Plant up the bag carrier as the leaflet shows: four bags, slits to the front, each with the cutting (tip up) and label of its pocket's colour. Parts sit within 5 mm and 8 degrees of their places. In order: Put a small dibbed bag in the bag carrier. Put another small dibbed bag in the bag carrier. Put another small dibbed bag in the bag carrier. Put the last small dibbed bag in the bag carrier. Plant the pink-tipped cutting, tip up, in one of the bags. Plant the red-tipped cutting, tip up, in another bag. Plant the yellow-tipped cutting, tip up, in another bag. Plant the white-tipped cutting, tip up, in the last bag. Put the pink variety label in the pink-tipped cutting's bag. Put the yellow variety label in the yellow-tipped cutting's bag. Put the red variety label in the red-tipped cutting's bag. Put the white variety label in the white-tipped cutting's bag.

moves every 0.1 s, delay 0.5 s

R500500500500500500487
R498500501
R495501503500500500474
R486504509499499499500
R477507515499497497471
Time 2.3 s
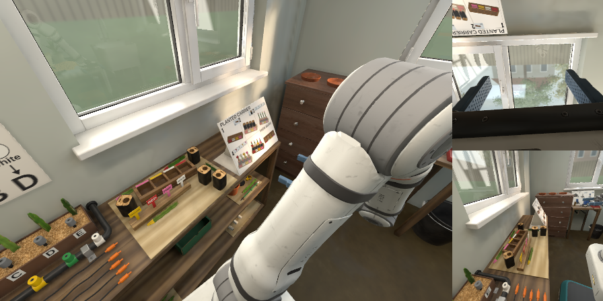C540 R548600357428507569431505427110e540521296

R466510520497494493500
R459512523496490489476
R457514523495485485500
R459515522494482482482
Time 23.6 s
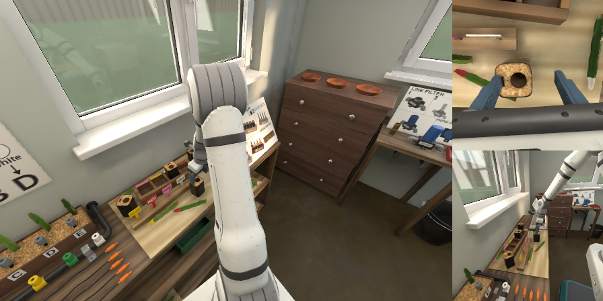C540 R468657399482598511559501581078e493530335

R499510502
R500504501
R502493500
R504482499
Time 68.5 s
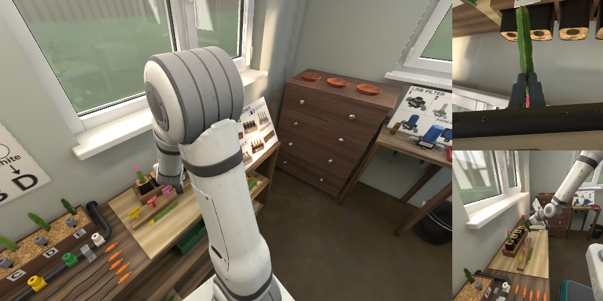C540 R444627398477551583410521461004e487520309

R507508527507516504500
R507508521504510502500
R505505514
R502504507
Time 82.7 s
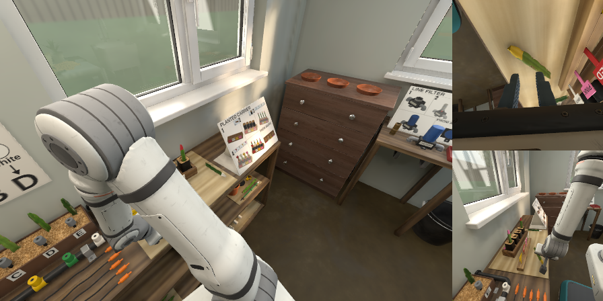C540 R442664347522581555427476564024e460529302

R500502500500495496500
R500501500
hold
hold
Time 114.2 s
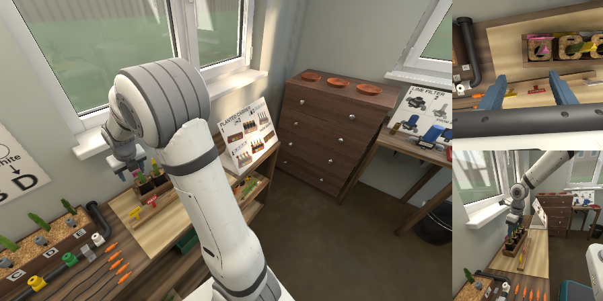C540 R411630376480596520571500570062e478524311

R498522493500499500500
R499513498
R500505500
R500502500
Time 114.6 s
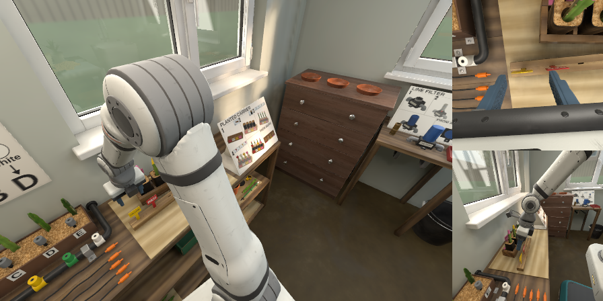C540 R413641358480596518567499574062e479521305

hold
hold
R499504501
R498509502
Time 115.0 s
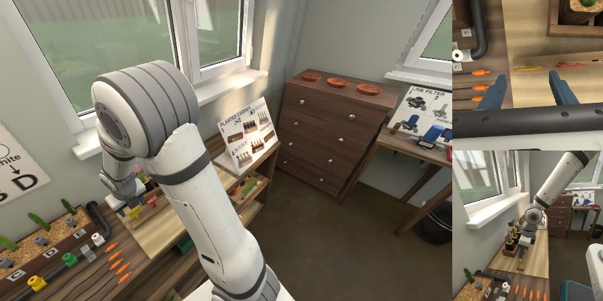C540 R412649355480596518566499575062e474524306

R497517504
R496521505
R496521504
R496518503
R497512502
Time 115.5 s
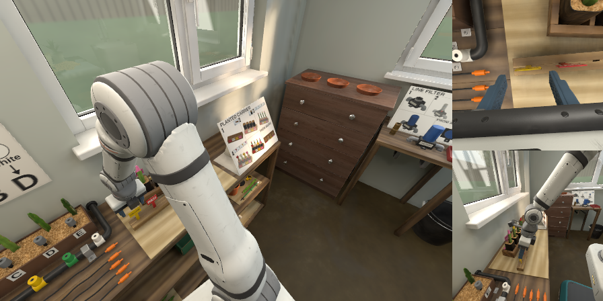C540 R412650355480596518566499575062e473524307

R498507502
R500503501
hold
hold
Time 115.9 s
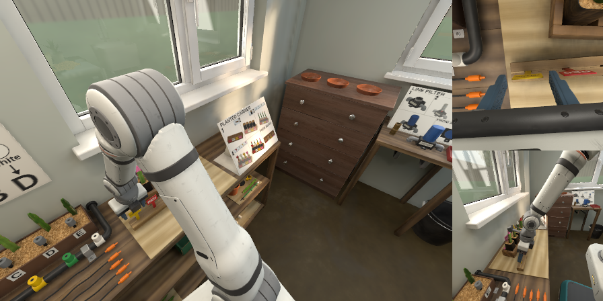C540 R411657356480596518566499575062e468528311

hold
R500500500499500500475
hold
hold
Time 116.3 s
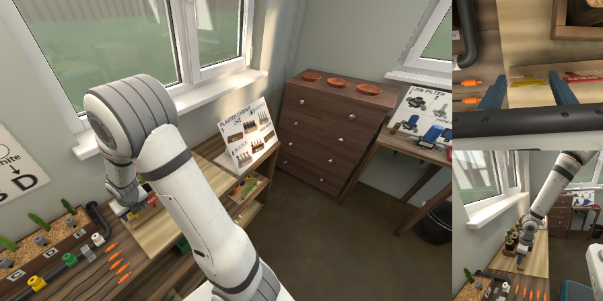C540 R410661357480596518566499575062e465530313

hold
hold
hold
hold
hold
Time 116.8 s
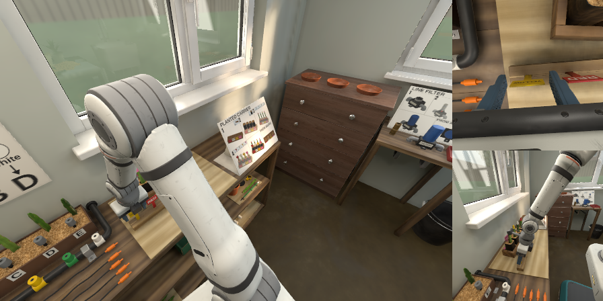C540 R410662357480596518566500575062e465530314

R500496500
R500490500
R500477500
R502465500
R506453502500501500500
R511447505500502500500
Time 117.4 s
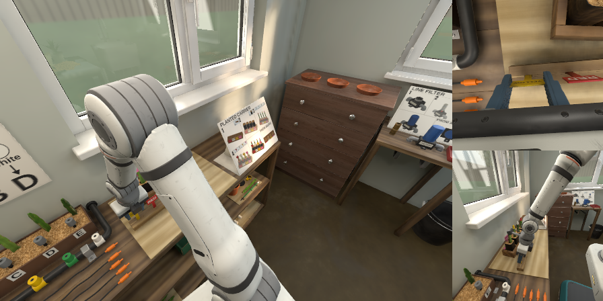C540 R410662357480596517566500575045e465530314

R515446514500502500500
R517449523500503500500
R515458535500503499500
R510466545500503499500
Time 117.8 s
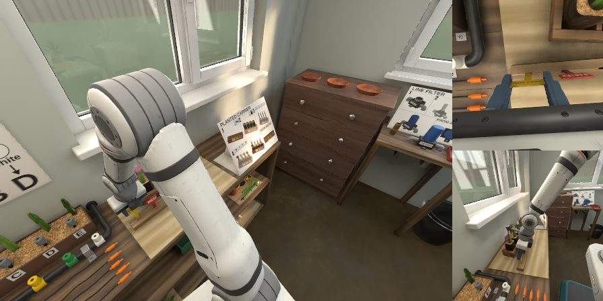C540 R410653357480596518566500575045e470526310

R503477553500504500500
R497486557500504500500
R491498557501503500500
R487508555501503500500
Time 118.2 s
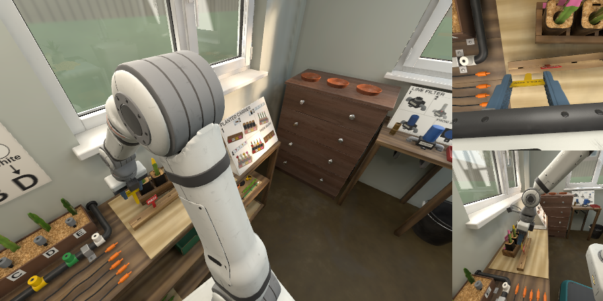C540 R416632362480596518569500573045e483520303

R486519547501503500500
R488527537
R491529523501501500500
R495526511
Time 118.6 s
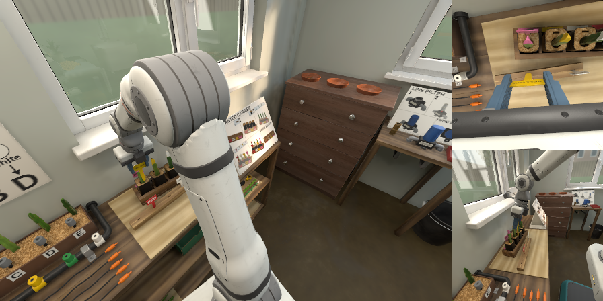C540 R418621383481597518572501569045e483522310

R498518503
R500510500
R500504500
hold
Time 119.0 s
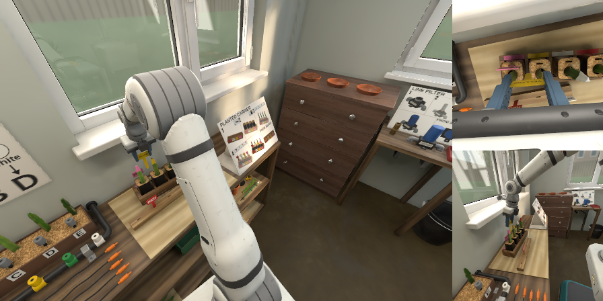C540 R414626400483597519574500567045e475530324

hold
hold
R505500502
R509500504
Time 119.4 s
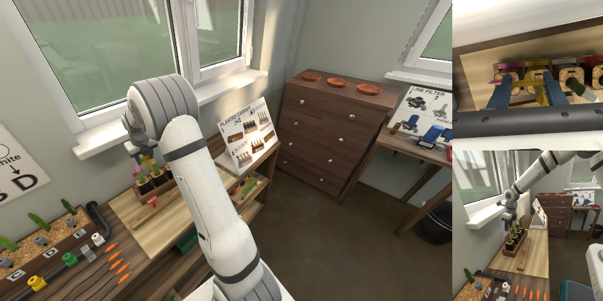C540 R412636405483596520575500566045e472534328

R512500506500500501500
R511500506
R507500504
hold
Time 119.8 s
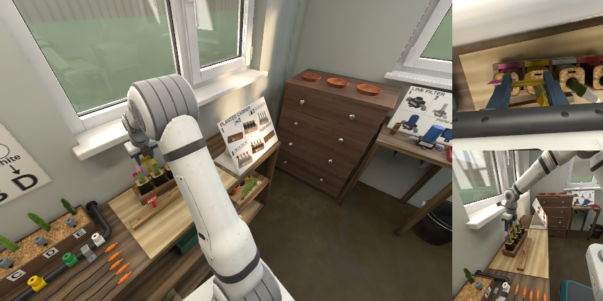C540 R412636405483596520575500566045e471534329

hold
hold
hold
hold
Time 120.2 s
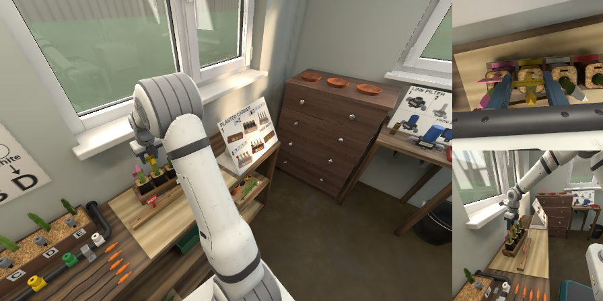C540 R417636407482596520575500567045e473533329

R500501500
R500502500
R500503500
R500503500
R500504499
R500505499
R500504500
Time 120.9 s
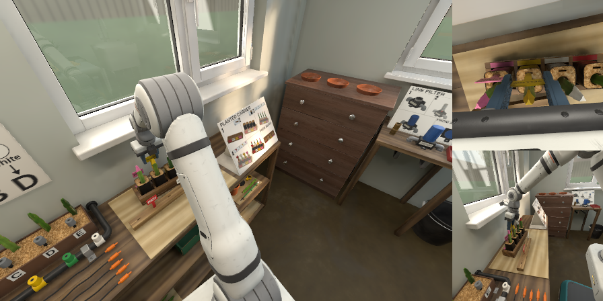C540 R417637408482596520575500566045e474533330

R501502500
hold
hold
hold
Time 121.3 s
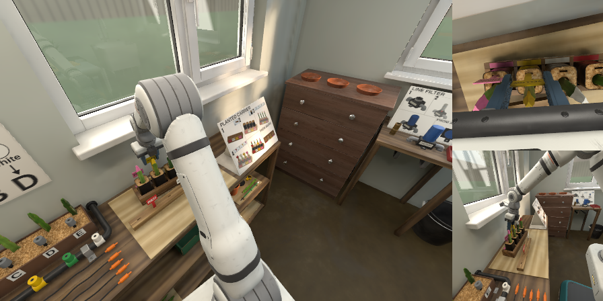C540 R417638408482596520575500566045e473534330

R500505500
R500510500
R500516500
R500517500
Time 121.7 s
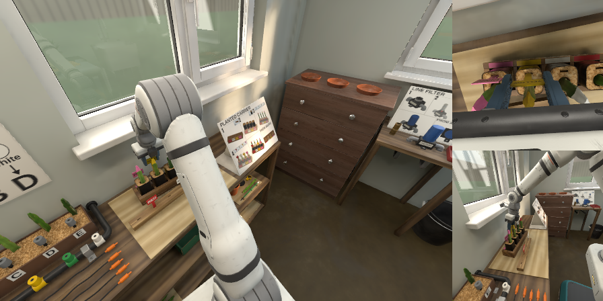C540 R417639407482596520575500566045e473534330

R500514500
R500509500
hold
R500502500500500500510
R500500500500500500508
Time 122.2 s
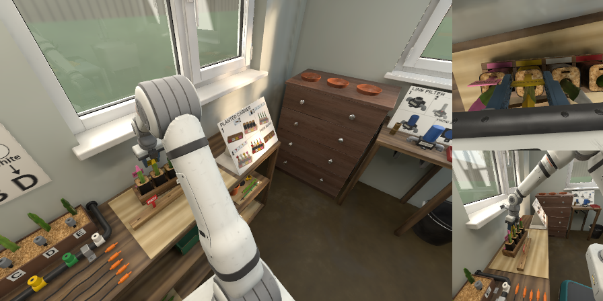C540 R417643407482596520575500566045e472535332

hold
hold
hold
hold
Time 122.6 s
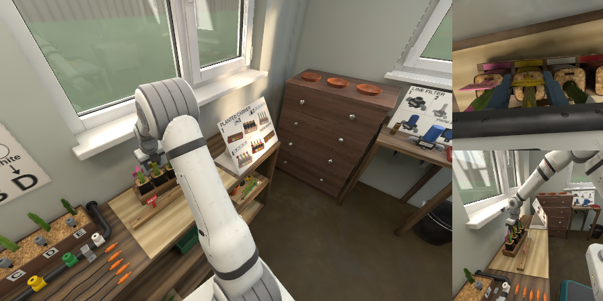C540 R417647407482596520575500566045e471537333

R501497499
R501493498
R503483496
R505474493500500500509
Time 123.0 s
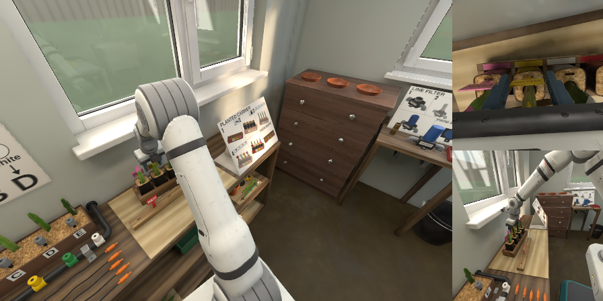C540 R417647407482596520575500566053e471537333

R509465484500499500500
R512464474500498500500
R513475462500497500500
R512491454500496500500
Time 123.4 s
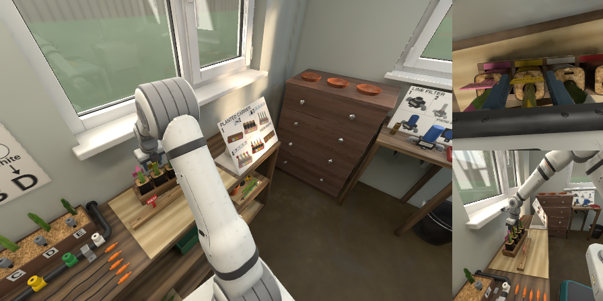C540 R417646407482596520575500566053e471536333

R510508451500496499500
R508519453499496499500
R506527457499496500500
R505531462499496500500
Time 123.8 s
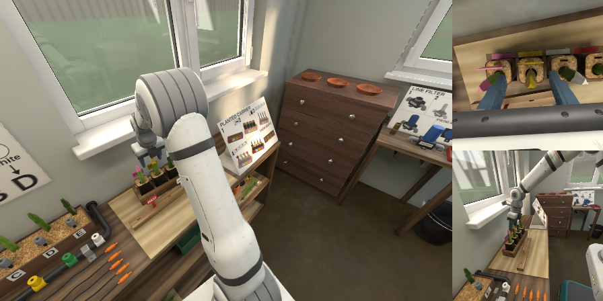C540 R420634401481596520574500567062e477529324

R503530470500497500500
R500527481500498500500
R499519491
R499511497
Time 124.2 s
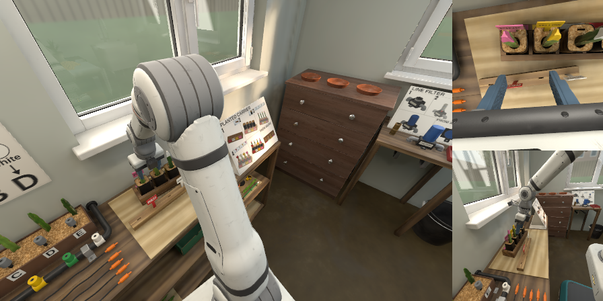C540 R424635382481596519570500571062e482523313

hold
hold
R500500500
hold
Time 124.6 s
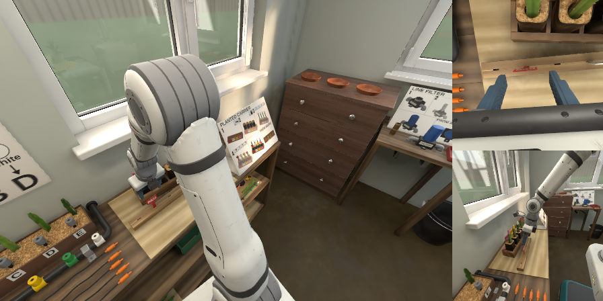C540 R425647370480596518567500574062e480523311

R500501500
R499504501
R498509502
R497516503
R496521504
R495521504
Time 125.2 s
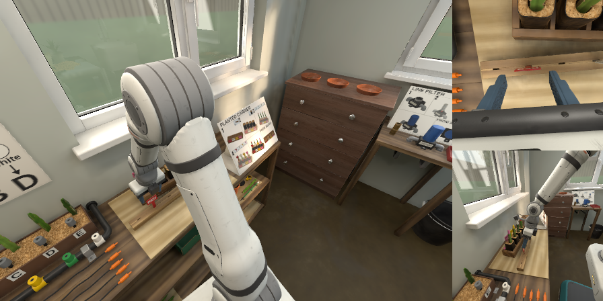C540 R425650369480596518567500574062e479524312

R496517503
R497511502
R499507501
R499503501
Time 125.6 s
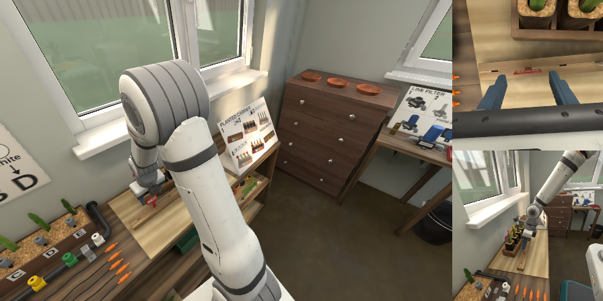C540 R424653369480596518567500574062e477525315

hold
R500500500
hold
R500500500499500500475
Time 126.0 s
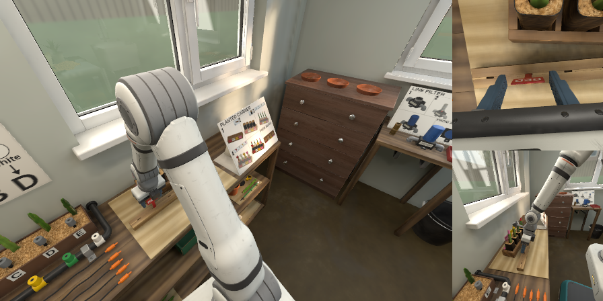C540 R423660371480596518567500575062e472529319

R500500500
hold
hold
hold
hold
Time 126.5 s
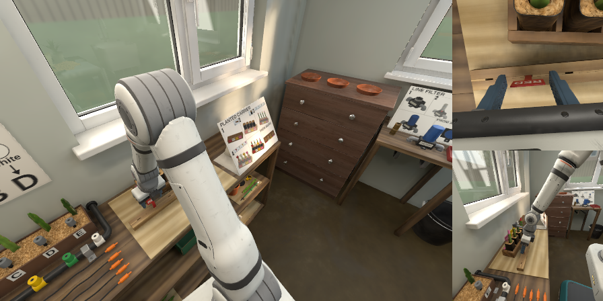C540 R422661371480596518567500574062e471530320

hold
hold
R500497500
R500492500
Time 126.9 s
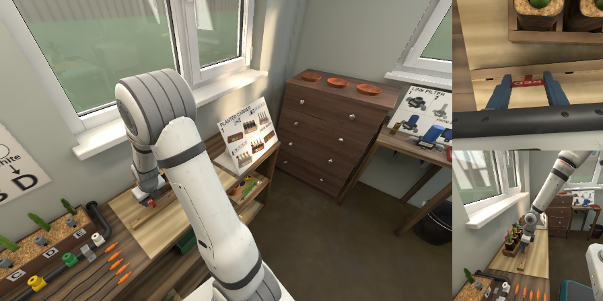C540 R422661371480596517567501574045e471530320

R500480500
R501469500
R502457504
R502449508
R504446515500501500500
R505448520500502499500
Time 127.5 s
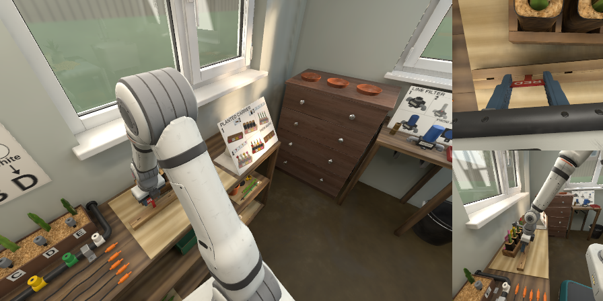C540 R422659371480596517567501574045e472529320

R507451526500502499500
R508453530500503500500
R509457534500503500500
R510461538
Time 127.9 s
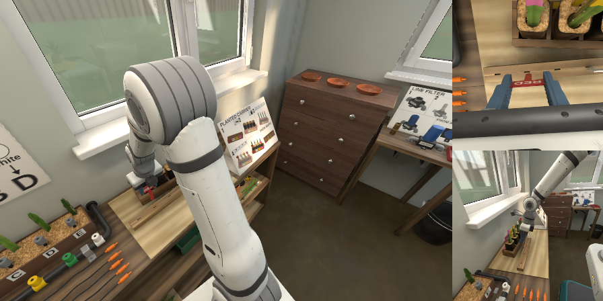C540 R423641373480596517567501574045e480523312

R511466543501502500500
R512471546501503500500
R513480549500503500500
R513490551500503500500
